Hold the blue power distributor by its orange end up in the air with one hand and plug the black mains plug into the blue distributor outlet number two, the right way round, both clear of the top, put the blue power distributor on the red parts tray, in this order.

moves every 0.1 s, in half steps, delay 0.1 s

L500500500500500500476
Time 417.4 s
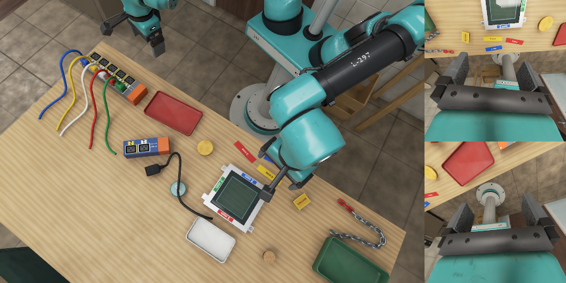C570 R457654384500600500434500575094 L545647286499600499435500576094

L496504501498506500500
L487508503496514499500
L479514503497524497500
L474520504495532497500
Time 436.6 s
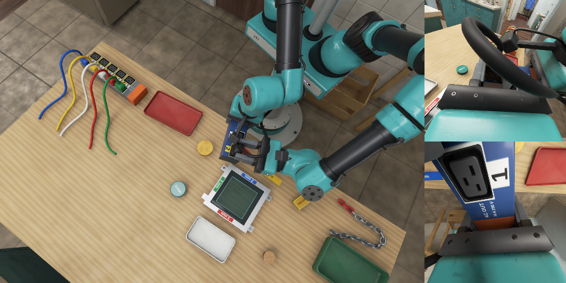C570 R527681333485598508405483526055 L522665304404503527526495596033

hold
L498504500
L498508500502502498500
L498510500
L498512500502500498500
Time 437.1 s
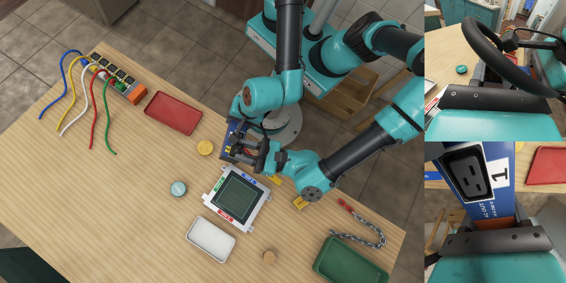C570 R527682333485598509405483526055 L522666304404503528527494596033

L498512500504500499500
L498512500
hold
hold
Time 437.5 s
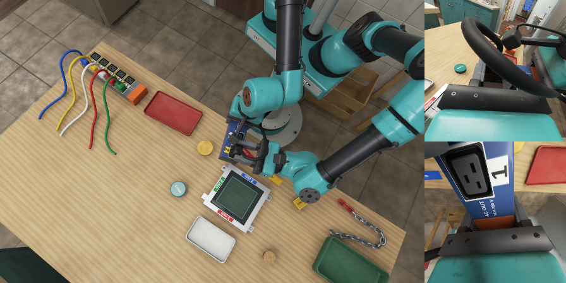C570 R527682333485598509405483526055 L522668304404502528527492596033

hold
hold
L498504502500500498510
L498504502500500498509
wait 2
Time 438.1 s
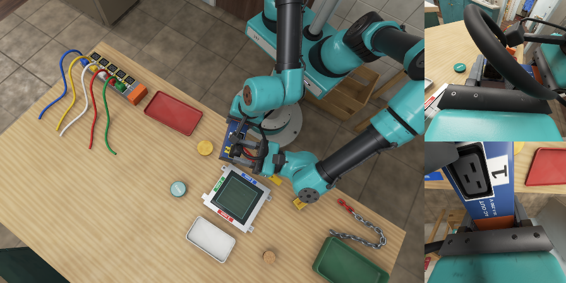C570 R527681332484599507405483526055 L522668304404503528527491596043

L504498499500500502540
L513498495502498509540
L522500493505498515540
L529502490507498522540
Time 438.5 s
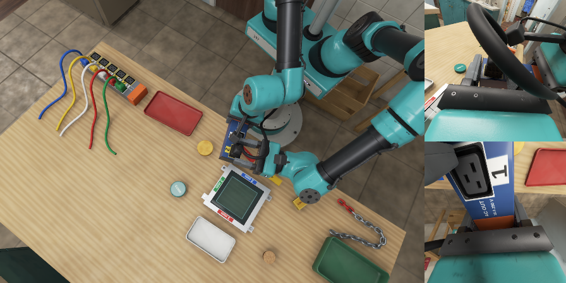C570 R527681332484599507405483526055 L524668304404498527527491596058

L524510485507498522500
L509528478505500513500
L496538472503500507500
L491534477
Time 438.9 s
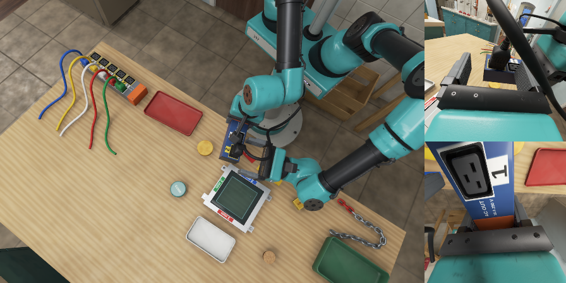C570 R527681332484599507405483526055 L527671300404486526527491596090

R500498500498500500500 L491524486511502498500
L495512493531506491500
L500502498555508484500
L500498498577512479500
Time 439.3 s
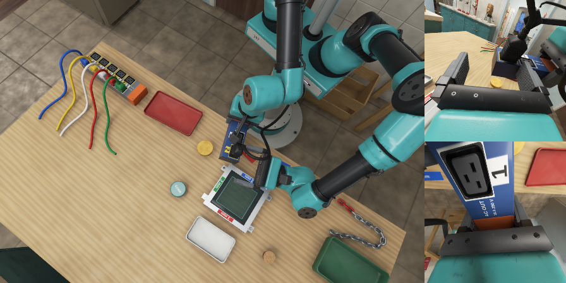C570 R527681332484599507405483526055 L526676297405484526529479593094

L500500500590516476500
L500500500594516474500
L500500500595516473500
L500500500597518473500
